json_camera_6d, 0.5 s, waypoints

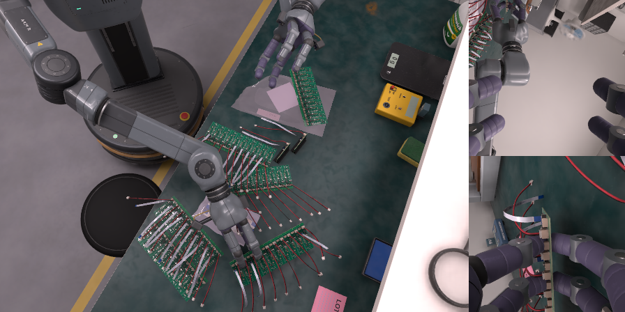R 36 259 916, 39 90 20, -23 -11 97, 0, tips 22 -7 175, 22 9 175, -22 10 174, -22 -6 174. L 105 -213 882, -38 86 -33, 40 -17 -90, 90, tips 22 55 176, 22 -55 176, -22 -54 176, -22 55 176. Camera 1006, 1 -39 -92
{"right": {"position": [0.036, 0.259, 0.916], "rotation": [-0.889, 0.428, -0.162, -0.232, -0.115, 0.966], "gripper": 0.000, "thumb": [0.022, -0.007, 0.175], "index": [0.022, 0.009, 0.175], "middle": [-0.022, 0.010, 0.174], "ring": [-0.022, -0.006, 0.174]}, "left": {"position": [0.105, -0.213, 0.882], "rotation": [0.835, 0.473, 0.279, 0.399, -0.172, -0.901], "gripper": 0.090, "thumb": [0.022, 0.055, 0.176], "index": [0.022, -0.055, 0.176], "middle": [-0.022, -0.054, 0.176], "ring": [-0.022, 0.055, 0.176]}}

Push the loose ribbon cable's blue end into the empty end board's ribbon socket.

{"right": {"position": [0.035, 0.266, 0.939], "rotation": [-0.893, 0.422, -0.160, -0.253, -0.175, 0.951], "gripper": 0.000, "thumb": [0.022, 0.031, 0.147], "index": [0.022, -0.045, 0.130], "middle": [-0.022, -0.043, 0.130], "ring": [-0.022, 0.044, 0.131]}, "left": {"position": [0.105, -0.213, 0.881], "rotation": [0.835, 0.474, 0.279, 0.398, -0.172, -0.901], "gripper": 0.090, "thumb": [0.022, 0.055, 0.176], "index": [0.022, -0.055, 0.176], "middle": [-0.022, -0.055, 0.176], "ring": [-0.022, 0.055, 0.176]}}
